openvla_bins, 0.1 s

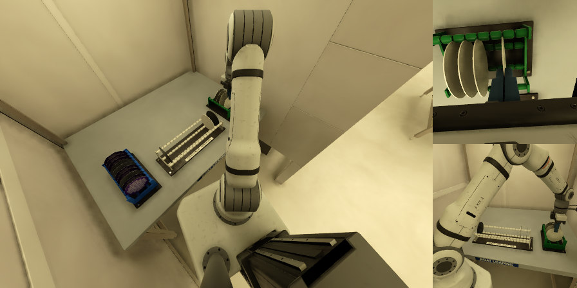R 79 -281 856, 0 55 84, 74 56 -37, 0. Camera 682, 0 -55 -84

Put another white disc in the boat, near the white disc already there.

128 124 122 128 128 128 0
